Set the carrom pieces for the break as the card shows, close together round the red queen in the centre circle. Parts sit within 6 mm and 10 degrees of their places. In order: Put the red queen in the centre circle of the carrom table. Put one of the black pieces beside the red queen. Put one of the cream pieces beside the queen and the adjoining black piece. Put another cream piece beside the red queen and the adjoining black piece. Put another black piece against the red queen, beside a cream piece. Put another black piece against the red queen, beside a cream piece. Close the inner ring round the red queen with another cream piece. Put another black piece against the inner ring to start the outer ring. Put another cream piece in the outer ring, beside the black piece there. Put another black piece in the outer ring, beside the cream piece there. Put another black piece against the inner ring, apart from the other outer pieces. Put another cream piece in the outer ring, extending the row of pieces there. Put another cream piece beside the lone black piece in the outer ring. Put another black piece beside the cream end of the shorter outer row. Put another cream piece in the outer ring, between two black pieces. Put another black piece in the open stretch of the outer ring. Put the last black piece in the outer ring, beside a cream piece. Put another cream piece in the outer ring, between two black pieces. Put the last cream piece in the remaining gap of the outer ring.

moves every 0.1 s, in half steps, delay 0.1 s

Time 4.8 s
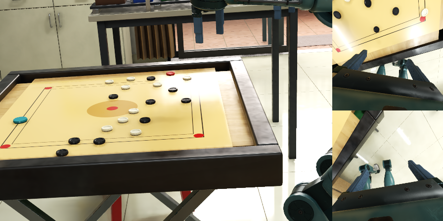C520 R592586703499600500555501583110e655542742 L527588640500600500555500583110e523543566

hold
R500504500 L500504500
R500518500e500518500 L500518500e500518500
R500534500e500536500 L500534500e500536500
R500548500e500546500 L500548500e500546500
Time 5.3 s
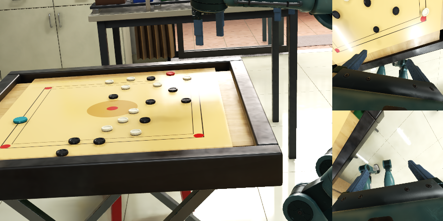C520 R592589702499600500555501583110e655543742 L527591640500600500555500583110e523544566

R500554500e500548500 L500554500e500548500
R500552500e500548500 L500552500e500548500
R500548500e500546500 L500548500e500546500
R500542500e500544500 L500542500e500544500
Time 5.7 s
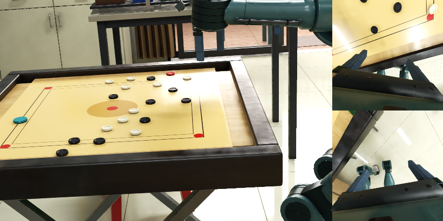C520 R592600703499600500555501583110e655553743 L527602640501600500555500583110e523554566

R500540500e500544500 L500540500e500544500
R500534500e500540500 L500534500e500540500
R500520500e500526500 L500520500e501524503
hold
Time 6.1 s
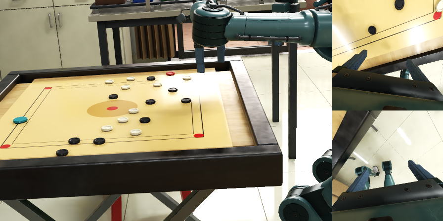C520 R592608703499600500555501583110e655563743 L527610640501600500555500583110e523564566

R500500500
hold
hold
L500500500
B503500504
